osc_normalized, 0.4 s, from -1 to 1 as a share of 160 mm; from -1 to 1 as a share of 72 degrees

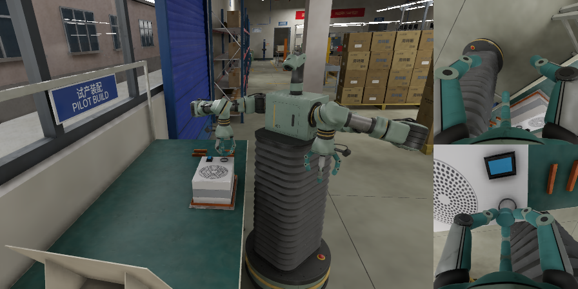R 394 -149 1000, 0 0 -100, -100 -8 0, 29, tips 0 -23 146, 19 11 146, -19 11 146. L 326 347 1044, 0 -1 -100, 89 46 0, 93, tips 0 55 146, 47 -27 146, -47 -27 146. Base. Camera 1226 827 1545, -58 -73 -36, -77 64 -3

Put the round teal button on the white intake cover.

[0.001, -0.001, 0.000, 0.000, 0.000, 0.000, 0.80, 0.000, 0.000, 0.000, 0.000, 0.000, 0.000, 0.000, 0.000, 0.000, 0.001, -0.001, 0.000, 0.000, 0.000, 0.000, -0.32, 0.000, 0.000, 0.000, 0.000, 0.000, 0.000, 0.000, 0.000, 0.000, 0.002, 0.003, -0.011]
